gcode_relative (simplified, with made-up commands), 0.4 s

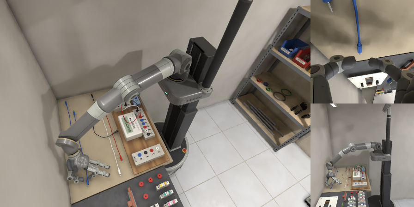R 724 306 904, -8 48 -87, -98 13 16, 25, tips 0 -25 158, 30 125 157, 0 23 160, -30 125 157. Base. Camera 590 678 1952, -34 -55 -76, -91 40 11

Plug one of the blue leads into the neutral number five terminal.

G91 G1 X0.5 Y-1.3 Z-28.2 A-0.1 B-0.5 C-1.5 S24.9
